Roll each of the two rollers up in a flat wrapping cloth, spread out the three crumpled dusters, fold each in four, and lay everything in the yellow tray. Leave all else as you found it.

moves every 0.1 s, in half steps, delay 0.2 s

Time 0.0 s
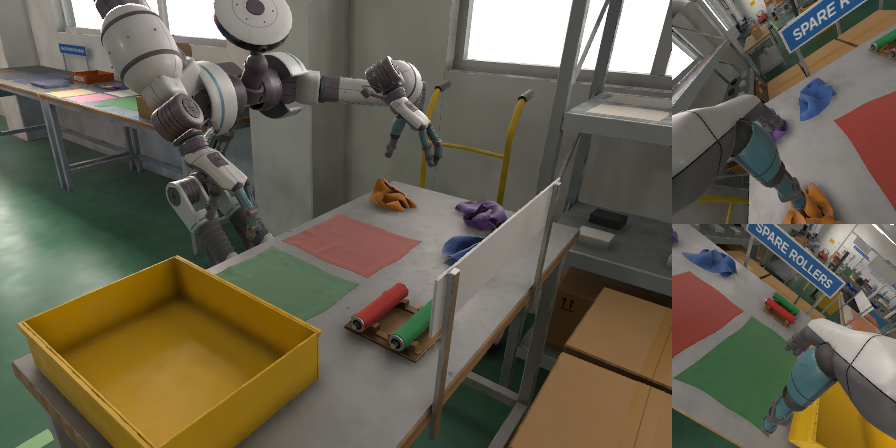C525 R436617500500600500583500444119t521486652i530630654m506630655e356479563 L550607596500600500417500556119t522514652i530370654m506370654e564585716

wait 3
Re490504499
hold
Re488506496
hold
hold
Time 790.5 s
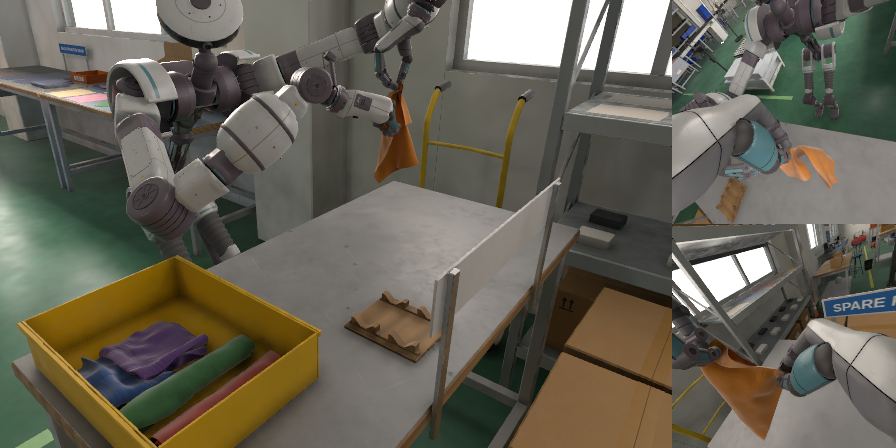C525 R527576565537561570588500453000t520549653i528564655m506560653e396609502 L536553590517599501598483507000t521448651i529432654m506434652e527528688

R487438492478506513500 L508502497497470506500
R487440492478506513500 L508502497497470506500e499498522
R489446492480504511500 L506502497497472506500
R491456493484504510500 L504502499497476506500
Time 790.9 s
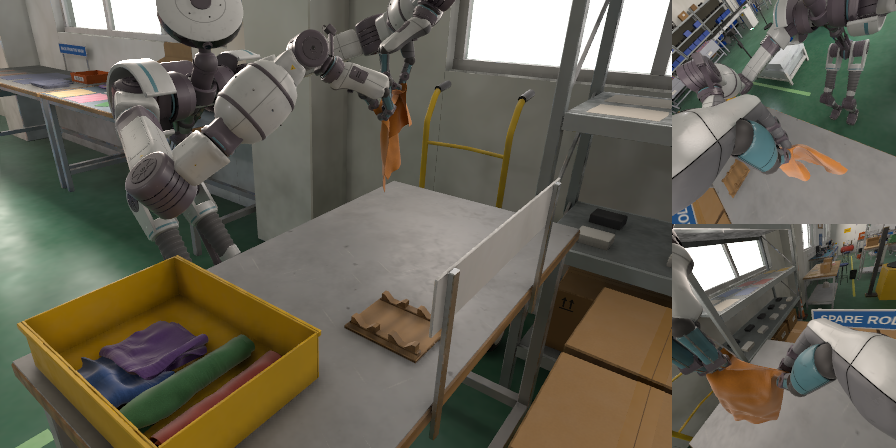C525 R523564561534574557586500448000t520549653i528564655m506560653e400593499 L537554590511599503594489531000t521448651i529432654m506434652e527530692

R493468495489504507500 L504502499497484504500
R497478495493502505500 L504502499500488502500
Lt504477490
R499494496498500502500
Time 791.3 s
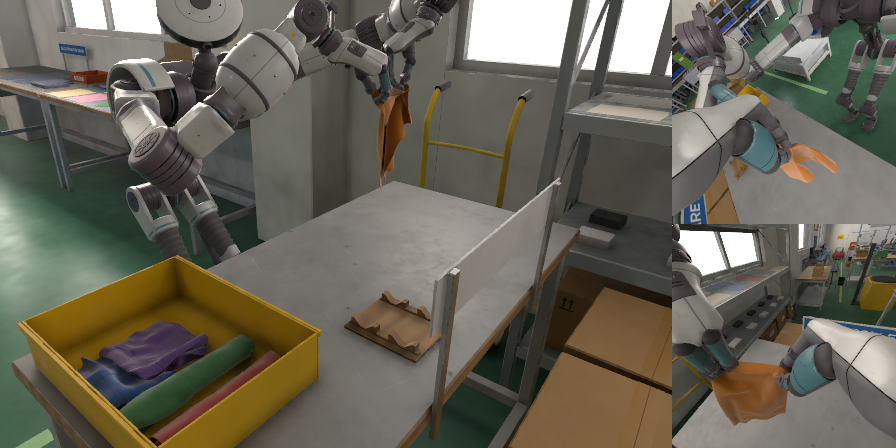C525 R521555559531583547584500446000t520549653i528564655m506559653e403581499 L538554589507600503588493547000t521448651i529432654m506434653e527530696

hold
hold
L502502502500500500500
hold
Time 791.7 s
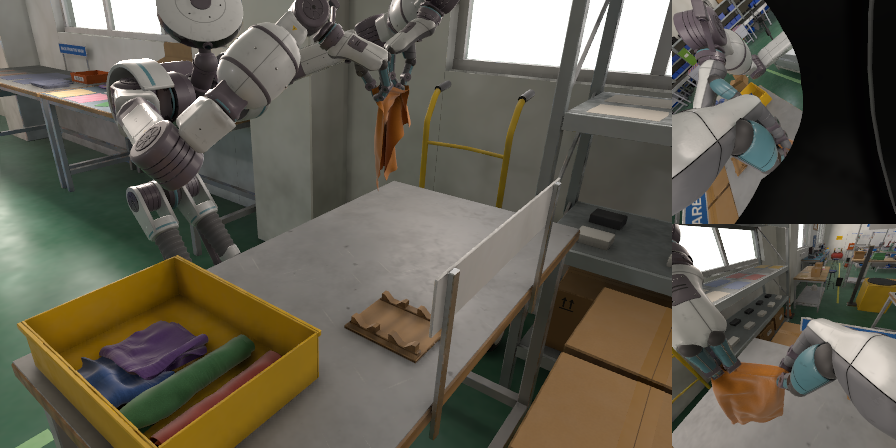C525 R521553559529584545584500445000t520549653i528564655m506559653e404578499 L538554589506600504587493550000t521448651i529432654m506434653e527530696

hold
hold
hold
R498498498498500500500 L502500502500498502500t503481492i500514494m500504498
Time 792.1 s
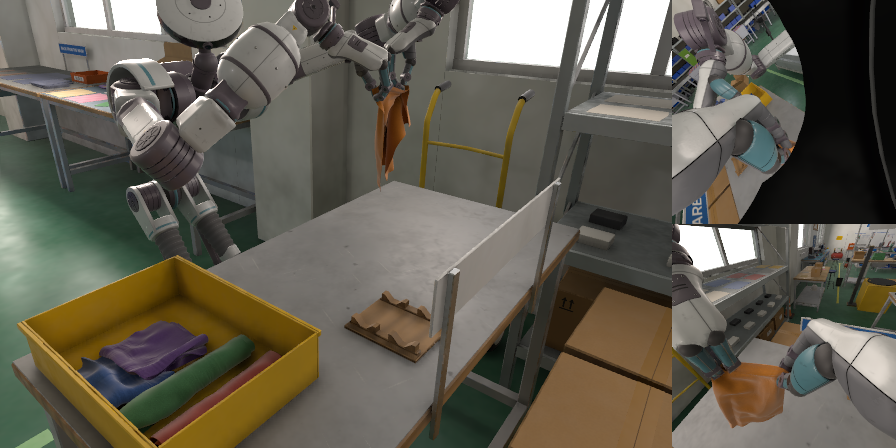C525 R521553559529584545584500445000t520549653i528564655m506559653e404578499 L538554589506600503587493550000t521448651i529432654m506434653e527530696

R498494498496500501500 L503498505497494506500t502496498i500502498m500495500
R498490500494500503500 L507498509495488507500t501514501i500489500m500486501
R500486500493500505500e508468503 L511496512495484505500t500520502i500485501m500484501
R502484502491500507500 L512490514497482504500t500520503i500485502m500486502
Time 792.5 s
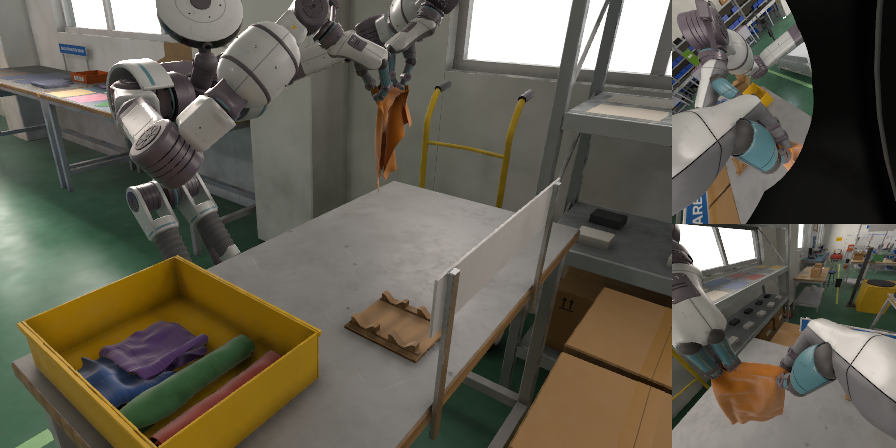C525 R521553558529585544584500445000t520549653i528564655m506559653e405577499 L538554589505600503586494551000t521448651i530431654m506433653e527531697

R502482502489500509500 L512486516497480504500t500510501i500493501m500494501
R500484502489500509500 L514490518499478504500t500503500i500499500m500499500
R501484504489500507500 L515494520502478502500
R503484505489500507500 L519500521502478502500e502518527
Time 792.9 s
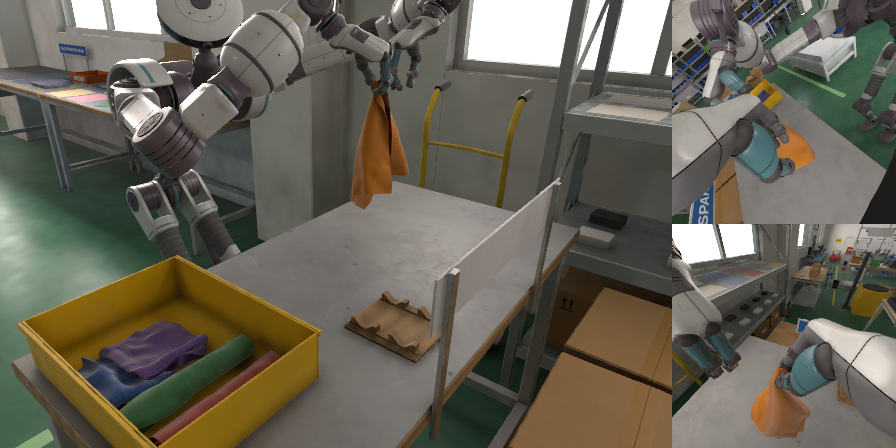C525 R521550558526588539584500445000t520549653i528564655m506559653e407571500 L540553591501600501580499561031t521467653i530416655m506415655e527532702

R503486505489500509500 L519504521501478504500
R503486505489500509500 L521510523503478506500
R505486505489500509500 L521510523505478505500
R505486507489500507500 L519510523505478505500
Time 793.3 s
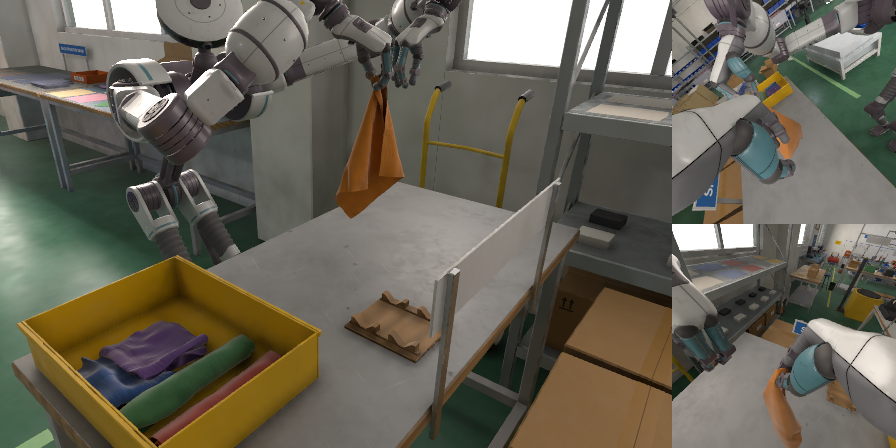C525 R521547559520593531584500445000t520549653i528564655m506559653e410564502 L544552596498600501567501574032t521468653i530416654m506415654e527535708

R503488505489500507500 L519510523503478505500
R503488506489500507500 L519512523503480506500
R505488507489500509500 L521512523503480506500
R507490507489500507500 L519512521503482505500
